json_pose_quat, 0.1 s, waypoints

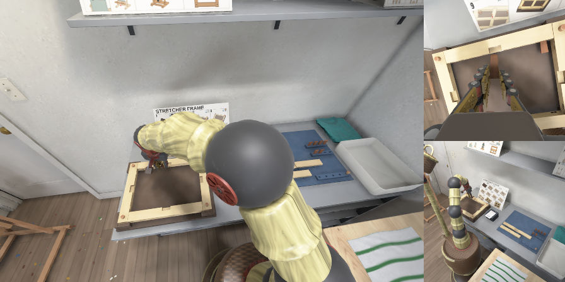R 486 428 952, 24 9 -97, -3 -99 -10, 19. Base. Camera 54 195 1610, 66 -1 -75, -1 -100 0
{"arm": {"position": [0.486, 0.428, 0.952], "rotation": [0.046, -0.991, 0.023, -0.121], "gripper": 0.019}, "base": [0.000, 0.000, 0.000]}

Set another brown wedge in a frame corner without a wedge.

{"arm": {"position": [0.476, 0.488, 0.930], "rotation": [0.037, -0.986, -0.064, -0.151], "gripper": 0.000}}
